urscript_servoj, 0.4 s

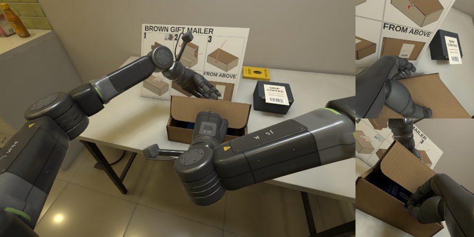R joints 112 5 -109 120 32 -101 119, 479 53 100, 50 0 -87, 87 1 50, 0, tips 16 41 124, 21 51 125, 4 45 122, -13 51 122, -27 53 110. L joints 89 31 -74 68 109 -58 59, 634 42 116, -34 -84 -42, -84 7 54, 84, tips 19 3 124, 21 -95 126, 4 -96 125, -13 -95 122, -28 -94 108. Torso joints 175. Base. Head 16 36. Camera 166 26 476, 66 22 -72, 27 -96 -5
servoj([1.9533, 0.0876, -1.8963, 2.1030, 0.5523, -1.7622, 2.0683]) # right
rq_move(255) # right
set_thumb([0.016, 0.041, 0.124]) # right
set_index([0.021, 0.051, 0.125]) # right
set_middle([0.004, 0.045, 0.122]) # right
set_ring([-0.013, 0.051, 0.122]) # right
set_little([-0.027, 0.053, 0.110]) # right
servoj([1.5570, 0.5442, -1.2832, 1.1908, 1.9050, -1.0190, 1.0294]) # left
rq_move(32) # left
set_thumb([0.019, 0.003, 0.124]) # left
set_index([0.021, -0.095, 0.126]) # left
set_middle([0.004, -0.096, 0.125]) # left
set_ring([-0.013, -0.095, 0.122]) # left
set_little([-0.028, -0.094, 0.108]) # left
set_torso([0.175])
set_base([0.000, 0.000, 0.0000])
set_head([0.2802, 0.6281])

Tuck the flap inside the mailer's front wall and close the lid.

servoj([1.9547, 0.0269, -2.0292, 2.0899, 0.3599, -1.8465, 2.1709]) # right
set_thumb([0.016, 0.044, 0.122]) # right
set_index([0.021, 0.049, 0.125]) # right
set_middle([0.004, 0.048, 0.125]) # right
servoj([1.5595, 0.5525, -1.2949, 1.2209, 1.8792, -1.0068, 1.0368]) # left
rq_move(73) # left
set_thumb([0.009, -0.002, 0.124]) # left
set_index([0.021, -0.095, 0.125]) # left
set_little([-0.028, -0.092, 0.107]) # left
set_torso([0.173])
set_head([0.2788, 0.6302])
